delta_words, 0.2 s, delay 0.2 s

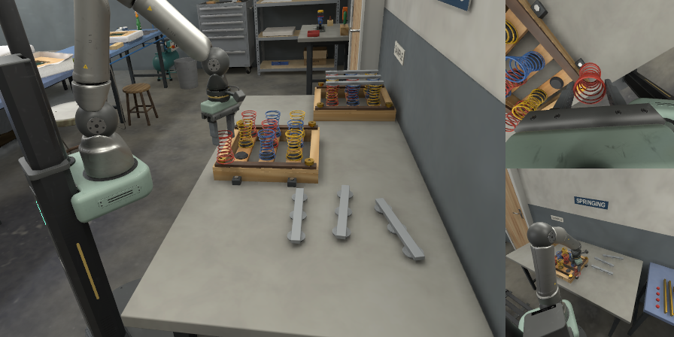R -117 451 1026, 0 100 0, -64 0 -77, 56. Base. Camera 628, -3 48 88, 100 6 0

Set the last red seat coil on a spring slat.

R right 33 down 14 away 91 tipaway 0 close 10 B500500500
